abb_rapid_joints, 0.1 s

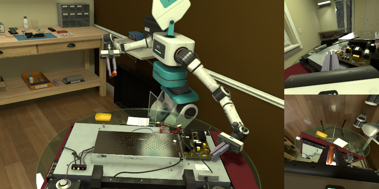R joints 70 22 -52 93 -93 89 153, 481 21 249, 0 57 -82, -100 -1 0, 26. L joints 137 143 -117 50 -28 58 -108, 174 809 95, 93 34 -11, 34 -94 0, 5. Torso joints 304. Base. Camera 923 1664 888, -34 -84 -42, -94 35 6
T_ROB_R: MoveAbsJ [69.8,21.9,-51.6,92.6,-92.6,89.0,152.9], vmax, fine, tool0;
T_ROB_R: g_MoveTo 25.5;
T_ROB_L: MoveAbsJ [136.9,143.0,-117.3,50.1,-27.8,58.1,-107.7], vmax, fine, tool0;
T_ROB_L: g_MoveTo 5.0;
Set_torso [303.8];
Set_base [0.0,0.0,0.0];

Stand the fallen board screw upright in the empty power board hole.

T_ROB_R: g_MoveTo 0.0;
T_ROB_L: MoveAbsJ [136.9,143.0,-117.4,50.0,-27.9,58.1,-107.7], vmax, fine, tool0;
T_ROB_L: g_MoveTo 20.0;
